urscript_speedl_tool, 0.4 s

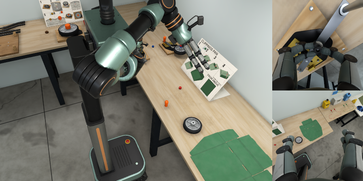R 229 462 619, 64 73 -22, -12 -19 -97, 126, tips 0 -75 146, 12 74 147, -12 74 147. L 20 1128 1566, -1 100 0, -42 0 -91, 10, tips 0 16 129, 12 -13 130, -12 -10 130. Base. Camera 2032, 0 71 70, 100 0 0

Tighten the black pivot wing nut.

speedl(in_tool([0.000, 0.000, 0.000, 0.00, 0.00, 0.00]), a=5) # right
rq_move(0) # right
set_thumb([0.000, 0.000, 0.000]) # right
set_index([0.000, 0.000, 0.000]) # right
set_middle([0.000, 0.000, 0.000]) # right
speedl(in_tool([-0.001, 0.000, -0.003, 0.00, 0.00, 0.00]), a=5) # left
rq_move(220) # left
set_thumb([0.000, 0.036, 0.014]) # left
set_index([0.000, -0.034, 0.012]) # left
set_middle([0.000, -0.028, 0.008]) # left
set_base([0.000, 0.000, 0.000])
